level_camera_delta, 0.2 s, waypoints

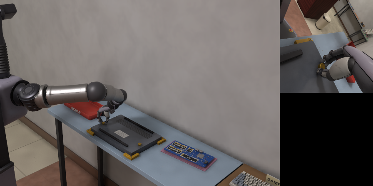R -171 948 1632, 1 100 0, -90 0 43, 12, tips 13 27 104, 20 52 106, 6 52 106, -8 34 55. Base. Camera 991, 1 43 90, 100 -3 0

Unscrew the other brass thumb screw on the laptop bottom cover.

R500501501500428500488t501515495i499491497m499491496r500500497 B500500500
